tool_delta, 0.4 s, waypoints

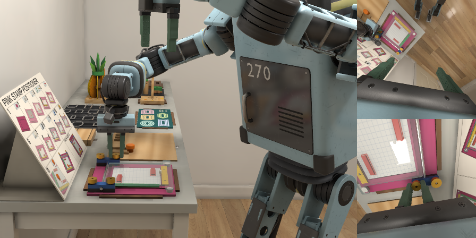R -175 459 1326, 0 100 0, -99 0 -11, 22. L -45 98 1072, 0 100 0, 55 0 -84, 110. Base. Camera 1325, 1 25 97, 100 -4 0

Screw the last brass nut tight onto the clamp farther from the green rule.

R501498499499501500515 L500500500 B500500500
